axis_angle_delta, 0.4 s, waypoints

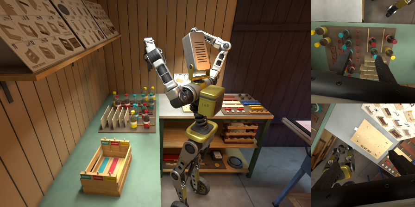R 302 -356 509, 0 0 -100, 0 -100 0, 110. L 448 37 458, -1 -7 -100, -47 88 -6, 56. Base. Camera -450 1039 826, 57 -68 -45, -77 -64 0

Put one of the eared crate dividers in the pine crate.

right position: 0.0 0.0 0.0
left position: 4.3 6.4 -6.1; rotation: -0.12 0.06 0.99 25.4
base: 0.0 0.0 0.0
